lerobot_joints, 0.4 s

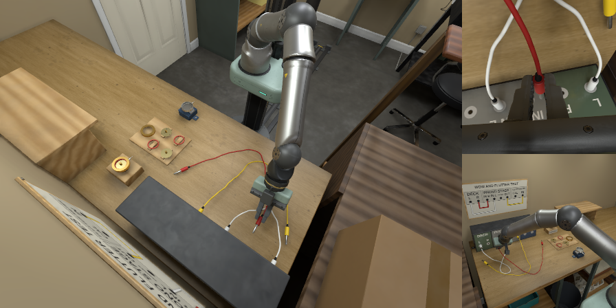R joints -43 52 -12 75 -13 21 50, 680 401 80, 57 14 -81, -3 99 15, 12. Torso joints 504. Base. Camera 895 378 742, -45 -24 -86, -55 83 6
{"j1.pos": -42.6, "j2.pos": 51.7, "j3.pos": -11.5, "j4.pos": 75.0, "j5.pos": -13.4, "j6.pos": 21.4, "j7.pos": 50.1, "grip.pos": 11, "t1.pos": 504.4, "forward.pos": 0.0, "left.pos": 0.0, "turn_left.pos": 0.0}

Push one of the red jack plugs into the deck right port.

{"j1.pos": -43.5, "j2.pos": 59.7, "j3.pos": -11.7, "j4.pos": 62.3, "j5.pos": -11.8, "j6.pos": 25.8, "j7.pos": 52.5, "grip.pos": 0, "t1.pos": 504.5, "forward.pos": 0.0, "left.pos": 0.0, "turn_left.pos": 0.0}
